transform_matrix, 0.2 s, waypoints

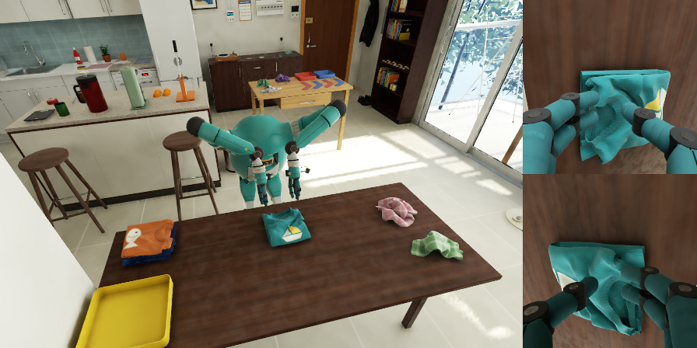R 525 -77 107, 46 4 -89, -89 2 -45, 23, tips 0 -21 145, 12 19 147, -12 19 146. L 519 82 107, 45 -4 -89, 90 3 44, 22, tips 0 20 145, 12 -19 147, -12 -19 147. Base. Camera 1485 -252 959, -81 14 -58, 20 98 -5
right matrix: 0.000 -0.890 0.455 0.525 -0.999 0.020 0.039 -0.077 -0.044 -0.455 -0.890 0.107; gripper: 0.023; thumb: 0.000 -0.021 0.145; index: 0.012 0.019 0.147; middle: -0.012 0.019 0.146
left matrix: -0.010 0.895 0.445 0.519 0.999 0.029 -0.037 0.082 -0.046 0.444 -0.895 0.107; gripper: 0.022; thumb: 0.000 0.020 0.145; index: 0.012 -0.019 0.147; middle: -0.012 -0.019 0.147
base: 0.000 0.000 0.000

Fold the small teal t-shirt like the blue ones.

right matrix: 0.007 -0.943 0.334 0.544 -0.999 0.006 0.039 -0.080 -0.039 -0.334 -0.942 0.115; index: 0.012 0.020 0.147
left matrix: 0.002 0.947 0.322 0.538 0.999 0.012 -0.042 0.084 -0.044 0.322 -0.946 0.114; middle: -0.012 -0.019 0.146
